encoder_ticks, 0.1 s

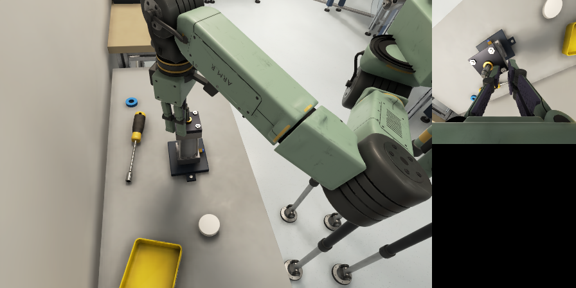R joints -71 103 71 104 72 104 155, 666 133 166, 0 -1 -100, 22 98 -1, 16. Torso joints 603. Base. Camera 575 513 584, 1 -63 -78, -99 -11 8
1240,3220,2859,3233,2868,3232,3811,16,603,0,0,2048

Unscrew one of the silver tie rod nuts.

1236,3236,2869,3234,2856,3218,3740,7,602,0,0,2048
